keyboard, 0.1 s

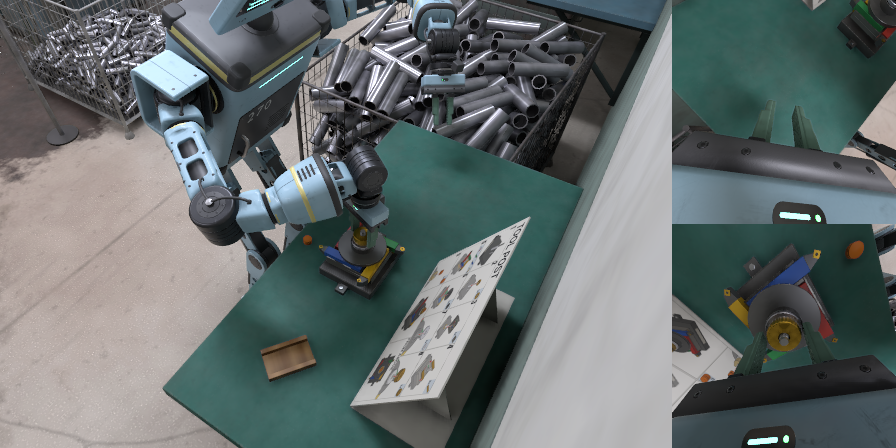R 53 887 716, 0 100 0, -58 0 82, 51. L 285 855 1091, 2 76 -65, -100 0 -3, 25. Base. Camera 1003, -1 76 64, 100 1 0

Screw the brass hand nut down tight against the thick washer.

R> z9
